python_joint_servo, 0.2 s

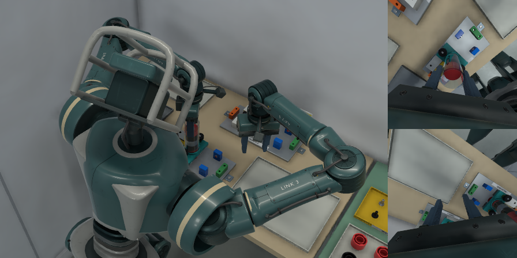R joints 110 32 -98 114 -73 87 28, 379 -88 164, -1 0 -100, -78 62 0, 49. L joints 101 40 -88 129 -79 91 -141, 319 111 145, 1 0 -100, -77 -63 0, 47. Torso joints 369. Base. Camera -390 -606 1192, 49 49 -72, 71 -70 1
right.servo_j([1.923, 0.565, -1.706, 1.982, -1.272, 1.511, 0.487])
right.gripper.move(0.049)
left.servo_j([1.760, 0.693, -1.542, 2.254, -1.371, 1.590, -2.462])
left.gripper.move(0.047)
torso.move(0.369)
base.move(0.000, 0.000, 0.000)

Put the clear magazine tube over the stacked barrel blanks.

right.servo_j([1.922, 0.563, -1.706, 1.980, -1.272, 1.511, 0.486])
left.servo_j([1.749, 0.696, -1.550, 2.258, -1.387, 1.583, -2.462])
left.gripper.move(0.037)
